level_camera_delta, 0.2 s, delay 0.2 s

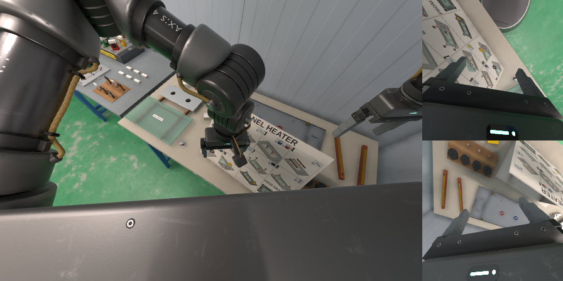R 412 330 216, 0 100 0, -100 0 -6, 110. L 40 430 198, 0 100 0, -100 0 -6, 110. Base. Camera 1504, 0 87 49, 100 0 0

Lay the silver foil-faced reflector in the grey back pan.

R500500500500500500500 L500500500 B500500631
